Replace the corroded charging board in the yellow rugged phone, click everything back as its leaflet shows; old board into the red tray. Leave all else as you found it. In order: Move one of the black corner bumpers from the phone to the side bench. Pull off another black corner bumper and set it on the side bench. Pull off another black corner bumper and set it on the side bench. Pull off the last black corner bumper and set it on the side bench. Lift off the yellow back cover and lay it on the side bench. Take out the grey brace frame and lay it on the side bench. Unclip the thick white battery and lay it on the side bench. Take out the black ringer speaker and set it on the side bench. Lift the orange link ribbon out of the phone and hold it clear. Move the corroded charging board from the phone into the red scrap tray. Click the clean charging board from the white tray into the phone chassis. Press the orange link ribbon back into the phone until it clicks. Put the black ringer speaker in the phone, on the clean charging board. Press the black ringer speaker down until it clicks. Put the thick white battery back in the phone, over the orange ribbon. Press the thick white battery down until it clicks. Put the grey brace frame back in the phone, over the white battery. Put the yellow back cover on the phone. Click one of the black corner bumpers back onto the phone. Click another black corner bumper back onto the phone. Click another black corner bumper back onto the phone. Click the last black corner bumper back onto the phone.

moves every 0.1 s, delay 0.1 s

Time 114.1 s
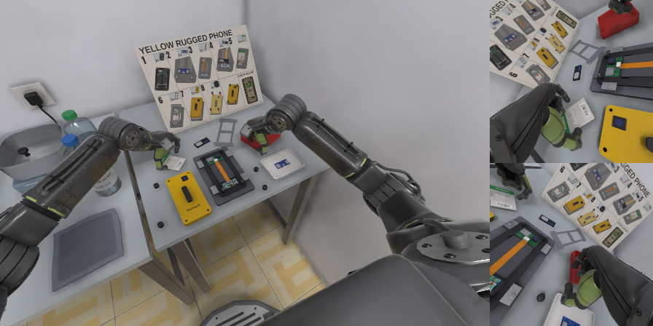C549 R508620373499600500450499587019t517523607i517571607m506544574r490540566l478539560e579600311 L440629364501600499473499404039t515490615i515417616m507456574r490459566l479461560e405584272 E477549

R503499497
hold
hold
L504491499500502500500t500496496i500505493
L509484499500504500500t501488492i501511492
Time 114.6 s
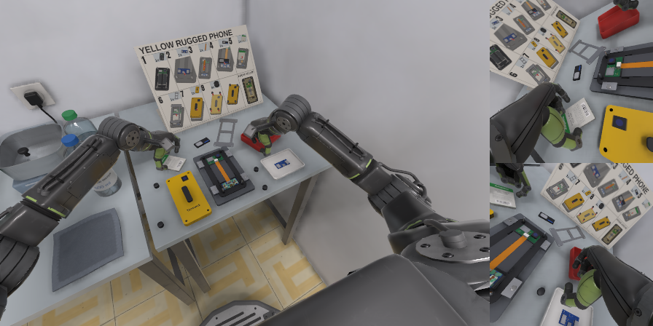C549 R510620372500600499451500587019t517523607i517571607m506544574r490540566l478539560e581599310 L440629364501600499473499404039t515490615i515417615m507456574r490459566l479461560e405584271 E477549

L517484499501510499500i501511493e502491506
L524489498501516499500t501491495i501509498
L527494498502518499500t501494498
L528497499502519498500t501493499i500505500
L529499499501519498500t500499500i500501499
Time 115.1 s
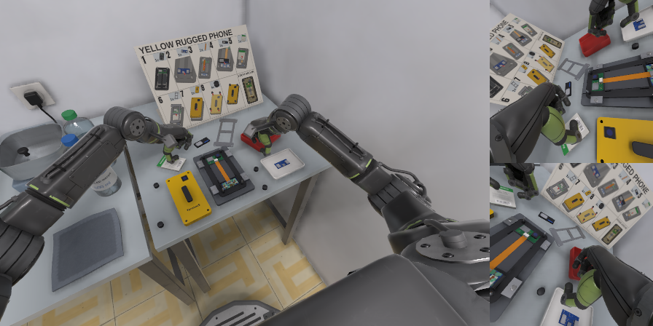C549 R510620372500600499451500587019t517523607i517571607m506544574r490540566l478539560e581599310 L451624365502600501450502413018t517476606i517431608m507456574r490459566l479461560e407581275 E477549

L529499499501518499500t500499499i501506498m500500499r500500499l500500499
L529499499502518499500t500499500i500502500m499500500r500501500l500500499
L529499498502519499500t501497500i500502501l500499500
L529500498501519498500t500497500i500502500l500499500
L527502499501518498500t501493497i501508497m500500497r500499498l500499498
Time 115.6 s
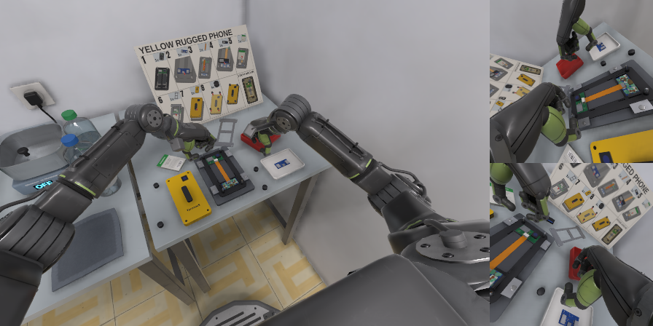C549 R510620372500600499451500587019t517523607i517571607m506544574r490540566l478539560e581599310 L467624365505600502423505436012t517472606i517435608m506456574r490460566l479461559e417581280 E477549

L522506499501513499500t500499499i500502499m501500500r500499500l500501500e520495509
L515508498501508500500t500501501i499498501m500500501r500500501l500501501e513494507
L507505498501504500500i499495502m500500502e507496504
Lm500500501
hold
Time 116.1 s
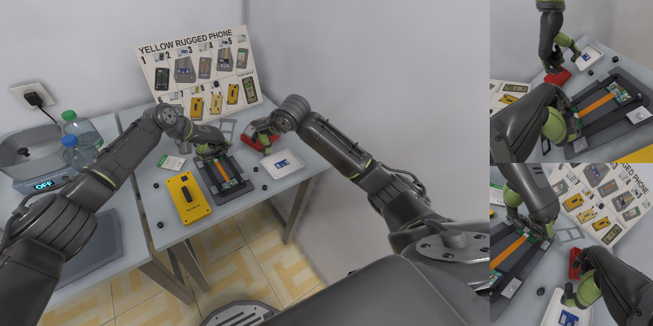C549 R510620372500600499451500587019t517523607i517571607m506544574r490540566l478539560e581599310 L476627365507600502413507451010t517471606i518435608m506456574r490460566l478461560e425579284 E477549

hold
hold
L498504498500500500500
L498509498
L498510498e501500501
L499508498e501499502
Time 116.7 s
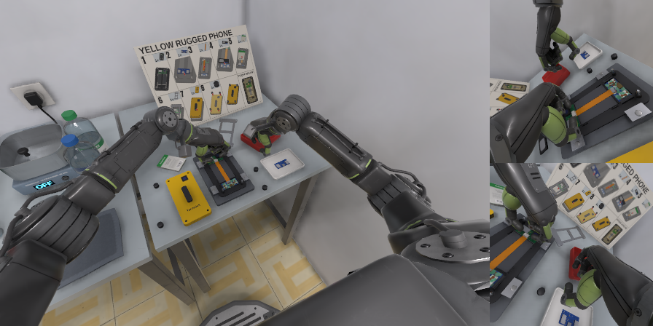C549 R510620372500600499451500587019t517523607i517571607m506544574r490540566l478539560e581599310 L476630364507600502413507451011t517471606i517435608m506456574r490460566l478461560e425580284 E477549

L498504499e501498501
hold
hold
hold
Lt500495500i501505500
hold
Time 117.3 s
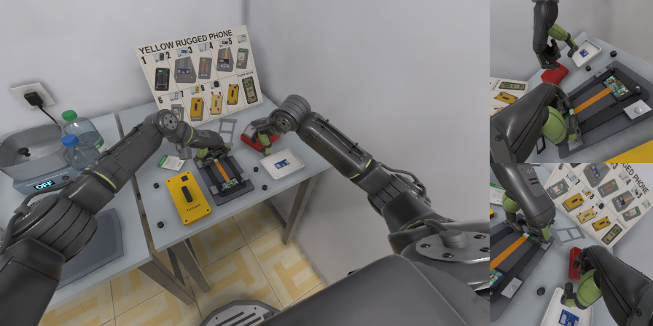C549 R510620372500600499451500587019t517523607i517571607m506544574r490540566l478539560e581599310 L476631365507600502413507451010t517471606i517435608m506456574r490460566l478461560e425579284 E477549

Li501505500
Li500505500
Li500505500
Lt501502500i500501499
Lt501499498i501504497m500500499r500500499l501500499
Lt501495497i501507496m500500497r500500497l501500497
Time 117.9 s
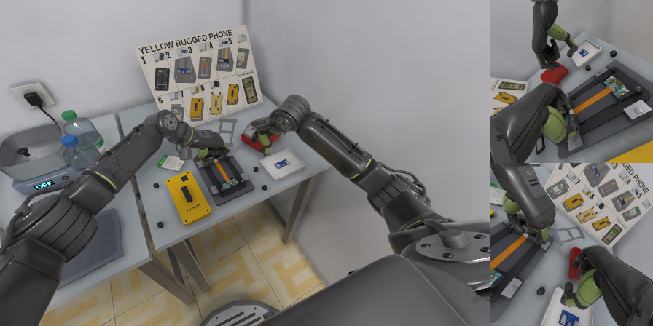C549 R510620371500600499451500587019t517523607i517571607m506544574r490540566l478539560e581599310 L476632364507600502413507451002t517466606i518442608m506456574r490460566l478461560e425579284 E477549

Lt501496498i501505497
Lt500495498i501507497m500500497r500500497
Li501506498m500500497r500500497l501499497
Li501507497m500500497
Lt501496498i501506497m500500497r500500497
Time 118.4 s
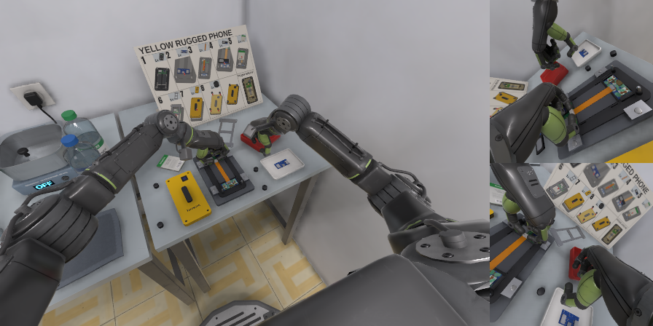C549 R510620371500600499451500587019t517523607i517571607m506544574r490540566l478539560e581599310 L476632364507600502413507451001t517465605i518442608m507456569r490460562l479461556e425579284 E477549

Lt501495498i502507496m500500497r500500497l500500498
Lt501494497i502508495m500500497l500500498
Lt501492496i502510494m500500497r500499497l500500498
L500499498t501491496i502511494m500500497l500499498
Lt501489495i502512493m500499498
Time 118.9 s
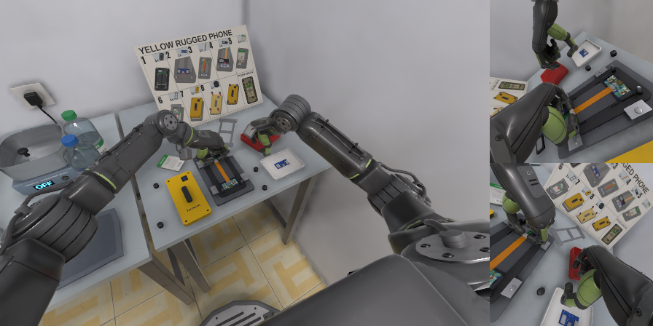C549 R510621371500600499451500587019t517523607i517571607m506544574r490540566l478539560e581599310 L476632364507600502413507451001t518465605i519443608m507456565r490460558l479460552e425579284 E477549

Lt501488494i501513492r499499499
Lm500499499l500499499
Lr500498499
Li499514491
hold
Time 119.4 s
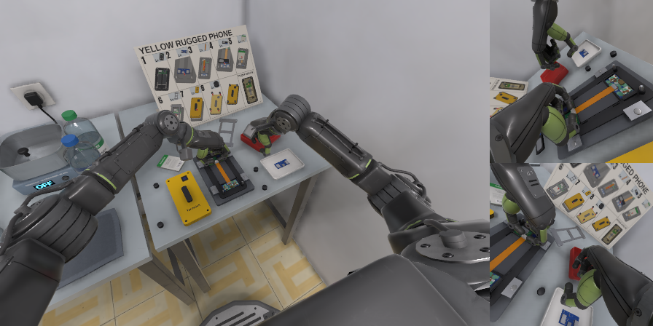C549 R510620372500600499451500587019t517523607i517571607m506544574r490540566l478539560e581599310 L476632364507600502413507451001t518465605i521443608m507455563r490458556l478459551e425580284 E477549

hold
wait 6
L499498499
L499497499
L499496499e499495502
Le498493502
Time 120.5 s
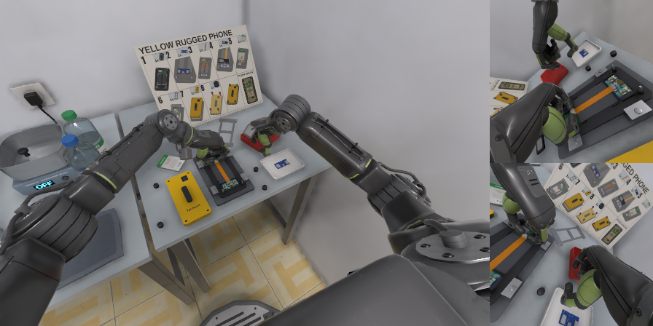C549 R510621372500600499451500587019t517523607i517571607m506544574r490540566l478539560e581599310 L476631364507600502413507451001t518465606i520443608m507455563r490457556l478458551e425579284 E477549

L499495498t502490495i501512492
Lt502488494i502513491
L500496498i500514490e500494502
L500497498t501488493e499493502
L499496499t503488493
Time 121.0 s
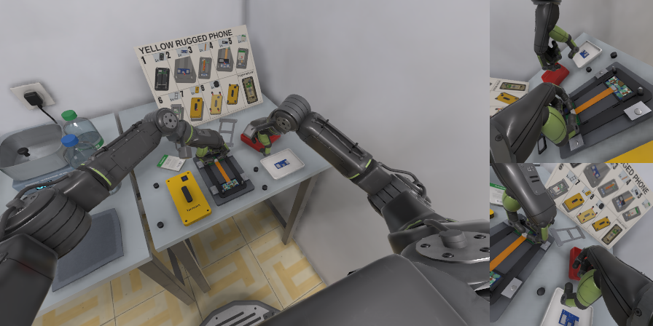C549 R510620371500600499451500587019t517523607i517571607m506544574r490540566l478539560e581599310 L476630364507600502413507451001t517465606i520443608m507455563r490457556l478458551e424577284 E477549

Lt503492495i501509494
L500495499t502496497i500505496r499499499
L500494498
L500492498
L500491498t500496498i501505497
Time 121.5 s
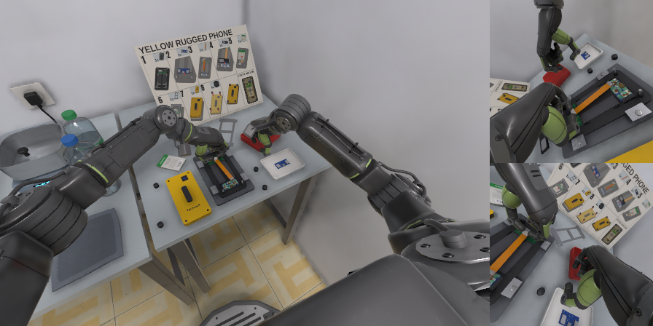C549 R510620372500600499451500587019t517523607i517571607m506544574r490540566l478539560e581599310 L476628364507600502413507451001t519465606i519443607m507455563r490457555l478458551e423575285 E477549

hold
L499497499
hold
hold
R495499492t500504499i500495500 L497494495
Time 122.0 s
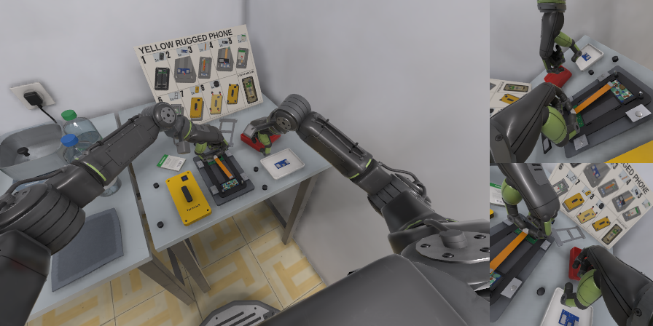C549 R510620372500600499451500587019t517523607i517571607m506544574r490540566l478539560e581599310 L476626364507600502413507451001t519465606i519443607m507455563r490457555l478458551e422574285 E477549

R490498484501500500500 L494490490t500497499i500504498
R485498476t500504500 L489490483500500501500
R481498470501500500500i500497500 L484494477499500502500t500498499
R477498464501500501500t500502500 L480496471
R475499460501500501500t500502500 L477498466499500501500t500496498
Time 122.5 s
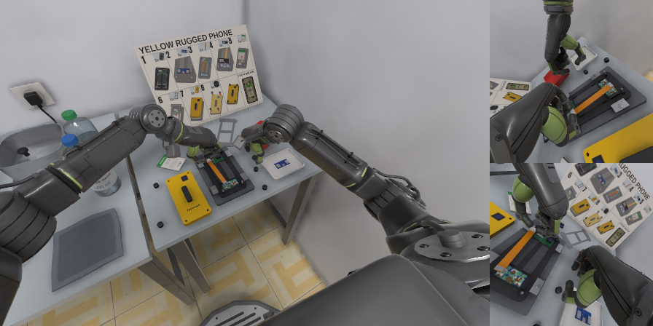C549 R503620361500600501451499587012t517528607i517565608m506544574r490540566l478539560e579602309 L470623357505600502413505451002t519466606i519443607m507455563r490457555l478458551e413573281 E477549

R477501463501500501500t500500499i500498499 L476499465498500502500i501505498e466498478
R480504469t500501500i500499500 L477499466t500495497i501506497e469496478
R487509478t501502499i501497499m500500499l500500499 L480499470498501502500t500494497i501507496
R493512487500500500500t501505498i501494498m500500497r500500497l501500497 L483499475t500493497
R497508494t500500501i500501500m500500501r499500500l501500500 L487499480499500501500
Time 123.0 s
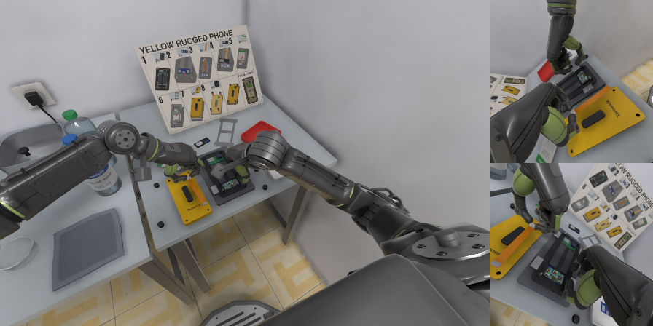C549 R494623345498600502451497587008t517530606i518563607m506544574r490540566l478539559e574608306 L459623340502600500413501451001t518466606i519443607m507455563r490457555l478458551e396573269 E477549

Rt500499501m500500501r500500501 L490499485
Rm500500502l500500502 L495499492t500496498i501505498
Lt500497499i501504499r500500501
Lm500500501r500501501l500500501
hold
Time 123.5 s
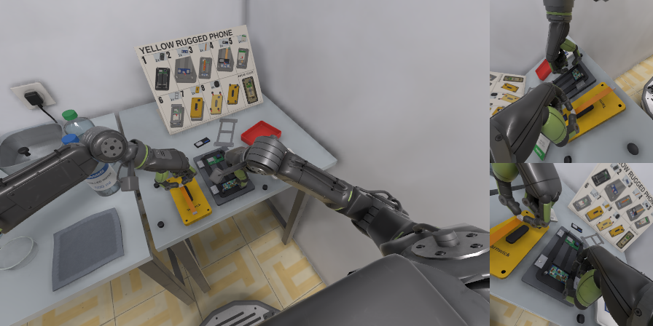C549 R493625345498600502451497587009t518530606i518564607m506543574r490540566l479539560e574609305 L455623335501600499413501451002t518466606i519443608m507455563r490457556l478458551e390573264 E477549

L500499499
hold
R501502498501500500500
R502508497
R502511497501500500500
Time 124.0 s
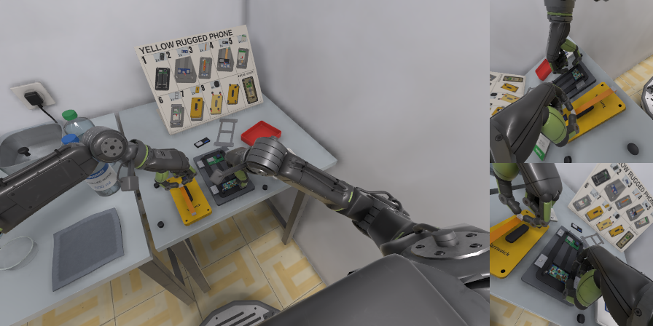C549 R493626345498600503451496587009t518530606i518564607m506543574r490540566l479539560e574609304 L455623335501600499413501451002t518466606i519443608m507455564r490458556l478458551e390573264 E477549

R501511498
R500508498
R500503499
Ri500500501
hold
hold
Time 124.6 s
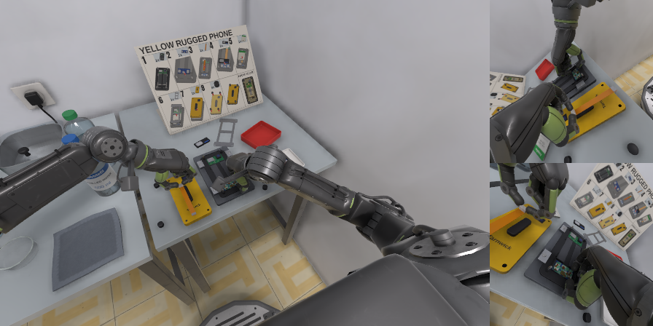C549 R494630344498600504451496587009t518530606i518564607m506543574r490540566l479539560e576611302 L455623335501600499413501451002t518466606i519443608m507455564r490458556l478458551e390573264 E477549

Rt500505500i500496501
hold
Ri500496501
Rt500499500i501495500
Rt500497500
Ri501495500
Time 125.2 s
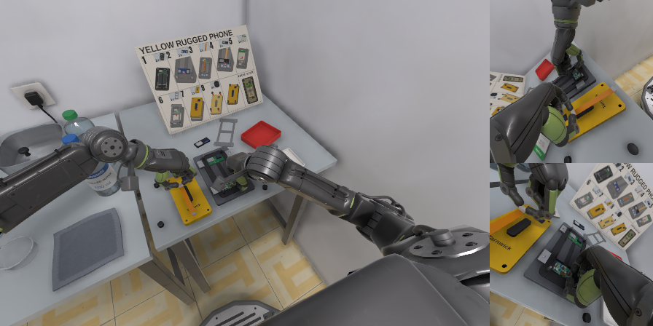C549 R494630344498600504451496587003t518533607i519559608m506543574r490540566l479539560e576611302 L455623335501600499413501451002t518466606i519443608m507455564r490458556l478458551e390573264 E477549

Rt500502499i500498499
Rt501510496i501492496m500500498r500500497l500500498
Rt501516492i502487492m500500497
Rt502517491i503485490m500500497r500500497l501500497
Rt502518490i503483489m500500497r500500497l501501497
Rm500500497r500500497
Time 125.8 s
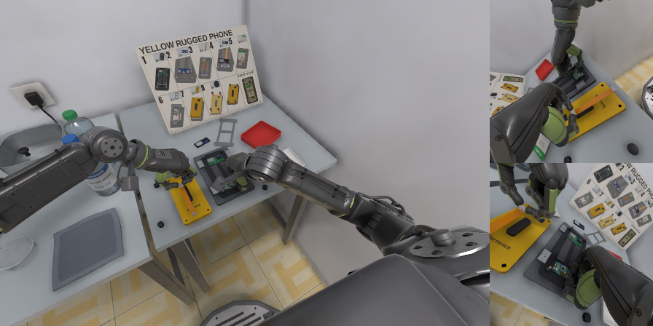C549 R494630344498600504451496587002t518533606i520557608m506544572r490540564l479539558e576611302 L455623335501600499413501451002t518466606i519443608m507455564r490458556l478458551e390573264 E477549

Rm500500497r500500497l500500498
Rm500500497r500500497l500500498
hold
Rm500500497r500501497l500501498
hold
Rm500500497l500501498
Rm500501498r499501499
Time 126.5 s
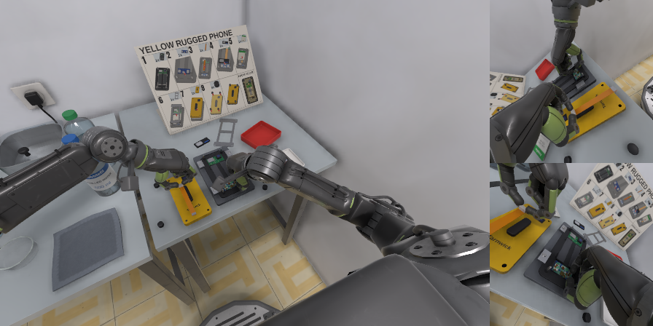C549 R494630344498600504451496587002t518533607i519557608m506544565r491541558l479541553e576611302 L455623335501600499413501451002t518466606i519443608m507455564r490458556l478458551e390573264 E477549

hold
hold
Rm500501499r500501499
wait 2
R500500499
R500498499
R500497499
hold
R499496499
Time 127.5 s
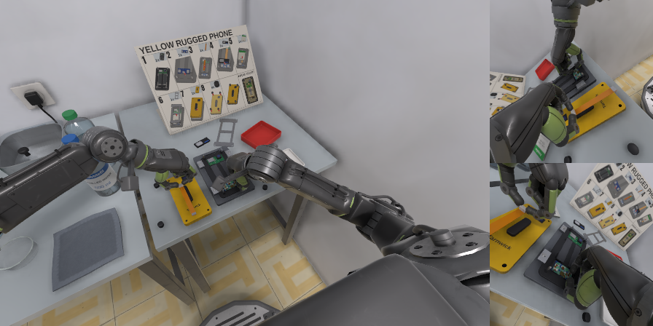C549 R494630344498600503451496587003t518533607i519557608m506545563r490542556l478541551e576611302 L455623335501600499413501451002t518466606i519443608m507455564r490458556l478458551e390573264 E477549

R500496499
R500496499
R500497499
hold
hold
